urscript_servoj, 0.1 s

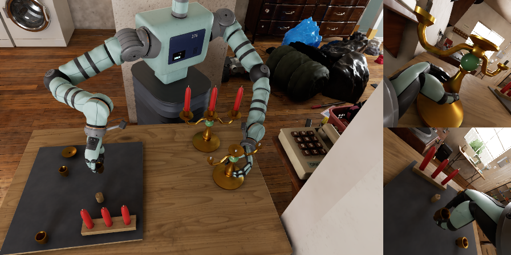R joints -20 67 28 124 72 -102 96, 338 -536 95, 0 0 -100, 65 -76 0, 14, tips 13 20 104, 13 56 105, 5 37 54. L joints 69 18 -79 56 31 13 114, 584 -138 51, -14 -95 -26, -99 15 0, 32, tips 12 -15 105, 18 -59 105, 3 -60 105. Torso joints 257. Base. Camera 884 -623 790, -53 47 -71, 61 79 7
servoj([-0.3550, 1.1651, 0.4864, 2.1646, 1.2641, -1.7824, 1.6720]) # right
rq_move(211) # right
set_thumb([0.013, 0.020, 0.104]) # right
set_index([0.013, 0.056, 0.105]) # right
set_middle([0.005, 0.037, 0.054]) # right
servoj([1.2081, 0.3156, -1.3865, 0.9739, 0.5432, 0.2264, 1.9844]) # left
rq_move(154) # left
set_thumb([0.012, -0.015, 0.105]) # left
set_index([0.018, -0.059, 0.105]) # left
set_middle([0.003, -0.060, 0.105]) # left
set_torso([0.257])
set_base([0.000, 0.000, 0.0000])

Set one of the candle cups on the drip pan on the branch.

servoj([-0.2900, 1.2113, 0.4382, 2.1959, 1.3076, -1.7484, 1.5948]) # right
rq_move(254) # right
set_thumb([0.014, 0.028, 0.103]) # right
set_index([0.014, 0.048, 0.104]) # right
set_middle([0.005, 0.038, 0.052]) # right
servoj([1.2080, 0.3162, -1.3861, 0.9750, 0.5440, 0.2244, 1.9850]) # left
rq_move(200) # left
set_thumb([0.015, -0.035, 0.100]) # left
set_index([0.017, -0.046, 0.102]) # left
set_middle([0.003, -0.053, 0.103]) # left
